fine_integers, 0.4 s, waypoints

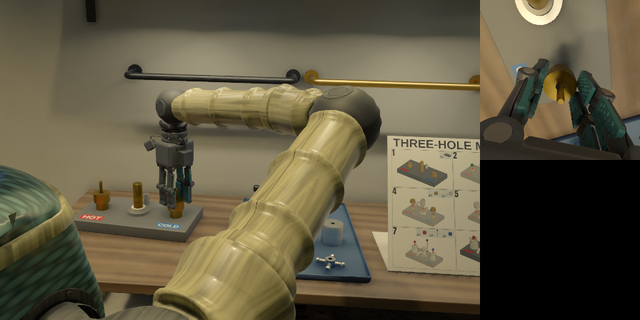R 792 116 83, 0 1 -100, 92 -38 0, 39. Base. Camera -203 -393 536, 90 31 -30, 33 -94 2
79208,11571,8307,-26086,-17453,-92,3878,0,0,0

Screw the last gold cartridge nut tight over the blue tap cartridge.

79227,11543,8121,-30920,-5368,-69,3086,1,0,1
